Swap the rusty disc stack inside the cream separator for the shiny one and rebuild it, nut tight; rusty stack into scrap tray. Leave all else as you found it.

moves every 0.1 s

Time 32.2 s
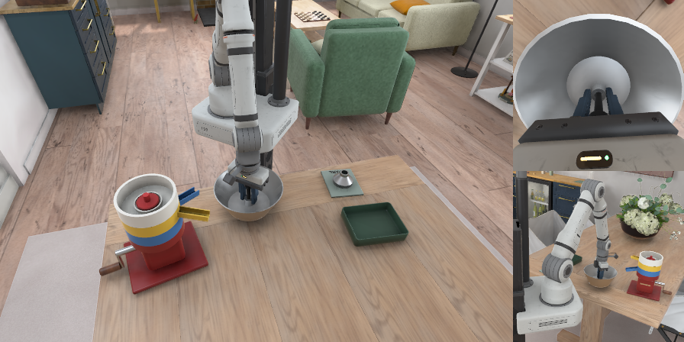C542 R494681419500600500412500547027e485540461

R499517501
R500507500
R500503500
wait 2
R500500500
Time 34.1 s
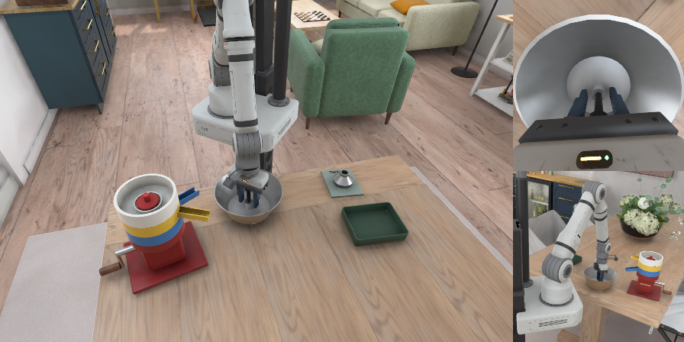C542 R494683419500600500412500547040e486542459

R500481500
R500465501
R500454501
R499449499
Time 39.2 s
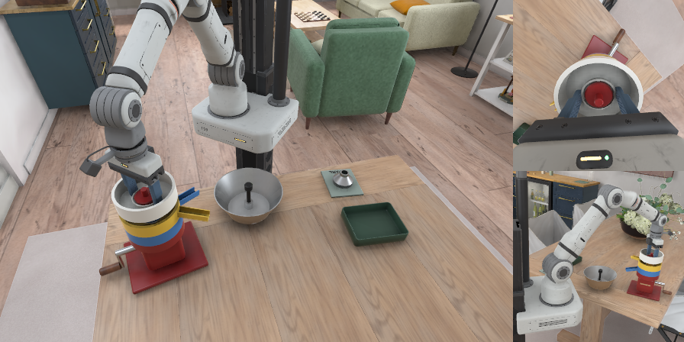C542 R437633375500600500412500547062e458541460

hold
hold
R506493497
R513485494501500500500
R528482486
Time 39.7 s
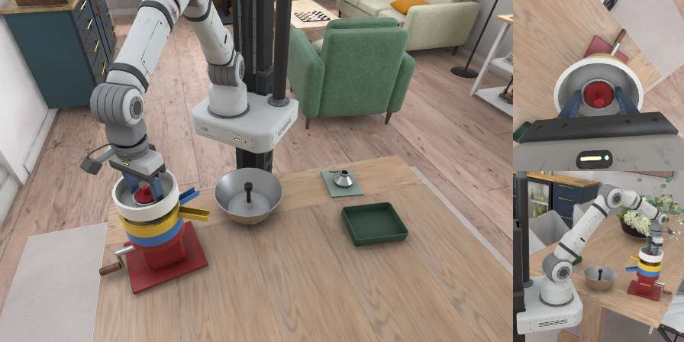C542 R439630374500600500412500547062e459541460

R540486480
R549491475
R551495474
R551500475
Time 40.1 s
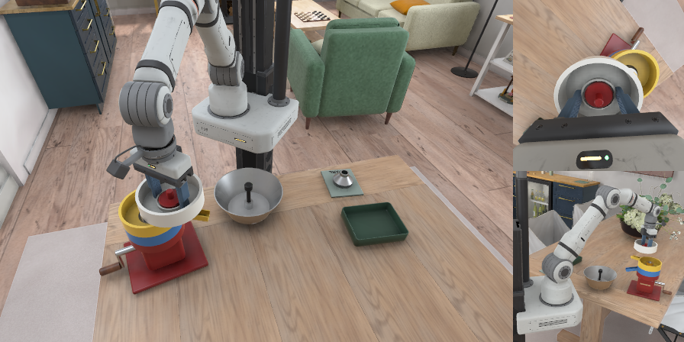C542 R457625365500600501412499547062e466545455

R550505475
R549511475
R548518476
R545526477
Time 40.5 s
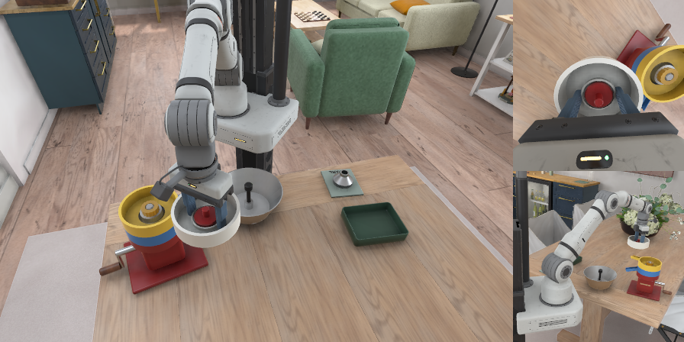C542 R476629355500600501412499547062e475553446

R542533479
R536539482
R531544484
R526548487
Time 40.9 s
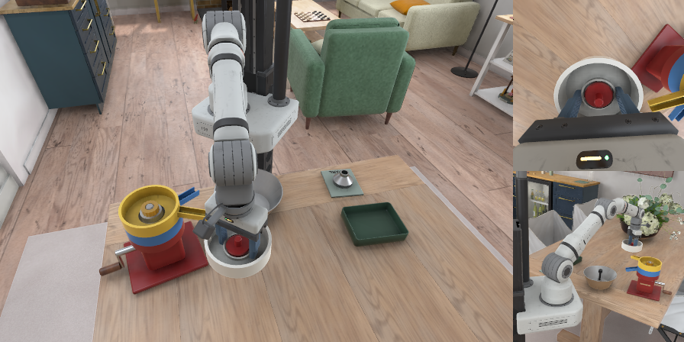C542 R492644347500600501412499547062e482565437

R523551489
R521552490
R520553490
R518554491
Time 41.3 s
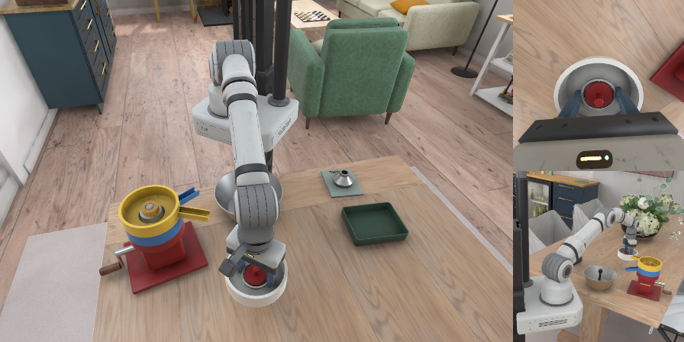C542 R500664343500600501412500547062e487579430

R516553492
R511546494
R507538497
R503527499
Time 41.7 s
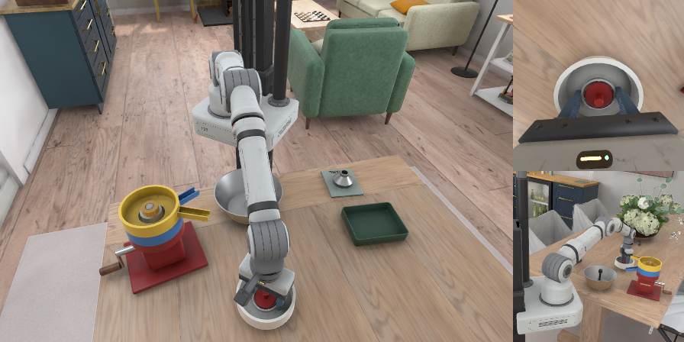C542 R505683340500600501412500547062e490593426

R501517500
R500508500
hold
hold
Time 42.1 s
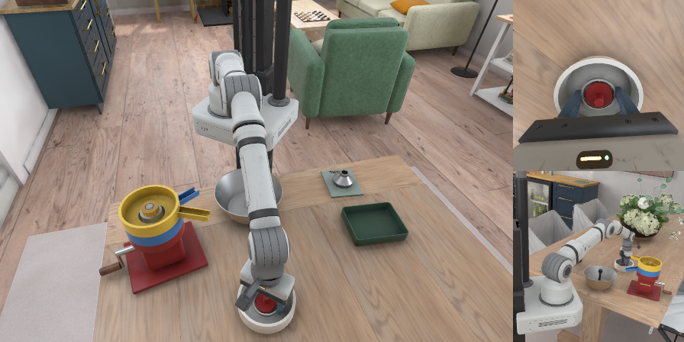C542 R506687340500600500412500547062e490596425

hold
R500501500
hold
hold
